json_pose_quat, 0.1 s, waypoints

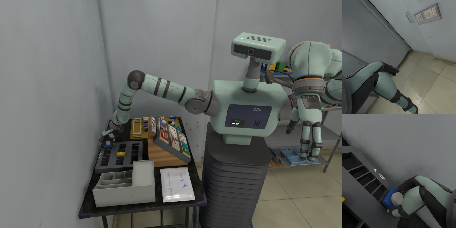R 34 -747 59, 1 0 -100, 23 -97 0, 39, tips 13 13 105, 18 65 105, 4 65 105. L 535 -6 502, 0 0 -100, -100 0 0, 81, tips 13 10 103, 18 -89 104, 3 -90 105. Base. Camera 956 -258 783, -88 -10 -47, -12 99 1
{"right": {"position": [0.034, -0.747, 0.059], "rotation": [0.001, -0.993, -0.115, -0.005], "gripper": 0.039, "thumb": [0.013, 0.013, 0.105], "index": [0.018, 0.065, 0.105], "middle": [0.004, 0.065, 0.105]}, "left": {"position": [0.535, -0.006, 0.502], "rotation": [0.001, 0.707, -0.707, 0.000], "gripper": 0.081, "thumb": [0.013, 0.010, 0.103], "index": [0.018, -0.089, 0.104], "middle": [0.003, -0.090, 0.105]}, "base": [0.000, 0.000, 0.000]}

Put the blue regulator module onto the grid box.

{"right": {"position": [0.036, -0.747, 0.056], "rotation": [0.000, -0.993, -0.118, 0.002], "gripper": 0.025, "thumb": [0.014, 0.035, 0.100], "index": [0.017, 0.050, 0.102], "middle": [0.003, 0.056, 0.103]}, "left": {"position": [0.534, -0.007, 0.502], "rotation": [0.000, 0.707, -0.707, -0.001]}}
